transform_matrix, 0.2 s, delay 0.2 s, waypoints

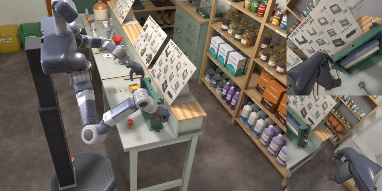R 430 -442 322, 0 0 -100, 97 26 0, 40, tips 15 20 124, 23 74 125, 6 75 125, -10 40 66, -21 39 59. L 463 65 252, 0 0 -100, -100 -3 0, 35, tips 14 -14 124, 15 -85 125, 7 -44 74, -10 -40 66, -21 -39 59. Base. Camera 48 -1355 1243, 25 75 -61, 96 -29 2
right matrix: -0.257 0.966 0.003 0.430 0.966 0.257 0.003 -0.442 0.002 0.004 -1.000 0.322; gripper: 0.040; thumb: 0.015 0.020 0.124; index: 0.023 0.074 0.125; middle: 0.006 0.075 0.125; ring: -0.010 0.040 0.066; little: -0.021 0.039 0.059
left matrix: 0.032 -1.000 0.001 0.463 -0.999 -0.032 0.004 0.065 -0.004 -0.001 -1.000 0.252; gripper: 0.035; thumb: 0.014 -0.014 0.124; index: 0.015 -0.085 0.125; middle: 0.007 -0.044 0.074; ring: -0.010 -0.040 0.066; little: -0.021 -0.039 0.059
base: 0.000 0.000 0.000

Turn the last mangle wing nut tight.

right matrix: -0.257 0.966 0.004 0.430 0.966 0.257 0.002 -0.442 0.001 0.004 -1.000 0.322; thumb: 0.014 0.020 0.124; index: 0.023 0.075 0.125; little: -0.022 0.039 0.059
left matrix: 0.009 -1.000 0.001 0.454 -1.000 -0.009 -0.008 0.084 0.008 -0.001 -1.000 0.252; gripper: 0.032; thumb: 0.015 -0.014 0.124; index: 0.015 -0.078 0.125; middle: 0.006 -0.044 0.074
